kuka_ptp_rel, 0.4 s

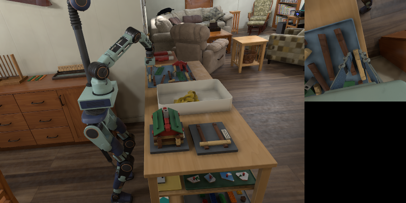R joints -41 59 28 71 -24 59 -20, 352 514 62, -7 0 -100, -100 1 7, 27. Torso joints 388. Base. Camera 381 -1233 764, -2 87 -49, 100 -3 -9

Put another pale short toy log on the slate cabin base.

PTP_REL {A1 0.48, A2 0.40, A3 0.89, A4 1.06, A5 -1.30, A6 -0.92, A7 1.06}
